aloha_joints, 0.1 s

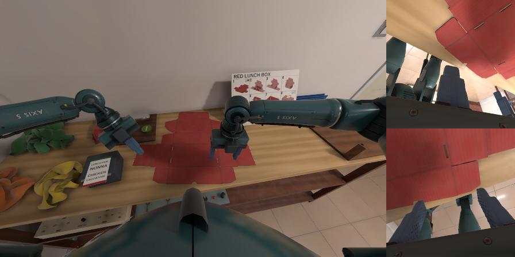R joints 88 38 -97 115 -94 83 -102, 389 -115 928, -1 1 -100, 0 -100 -1, 76. L joints 91 63 -98 112 -67 71 -99, 387 191 961, -16 -44 -89, 63 -73 25, 0. Torso joints 406. Base. Head 0 44. Camera 112 0 1338, 72 0 -69, 0 -100 0
[1.589, 1.093, -1.709, 1.955, -1.169, 1.232, -1.723, 0.00, 1.543, 0.659, -1.690, 2.007, -1.640, 1.450, -1.788, 0.69, 0.406, 0.000, 0.000, 0.000, -0.001, 0.766]

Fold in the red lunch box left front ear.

[1.636, 1.017, -1.720, 2.013, -1.354, 1.358, -1.881, 0.00, 1.542, 0.659, -1.690, 2.007, -1.640, 1.450, -1.789, 0.69, 0.406, 0.000, 0.000, 0.000, -0.001, 0.766]
